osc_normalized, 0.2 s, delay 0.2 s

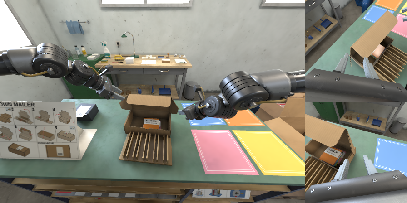R 542 -116 198, 65 31 -69, 56 -81 16, 43. L 571 228 252, 47 -46 -76, -84 -51 -21, 44. Base. Head 6 38. Camera 135 9 562, 78 8 -62, 10 -99 0

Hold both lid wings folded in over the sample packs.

[0.000, 0.000, 0.000, 0.000, 0.000, 0.000, 0.21, 0.006, 0.013, -0.034, -0.005, -0.010, 0.024, 0.20, 0.000, 0.000, 0.000, 0.000, 0.000]
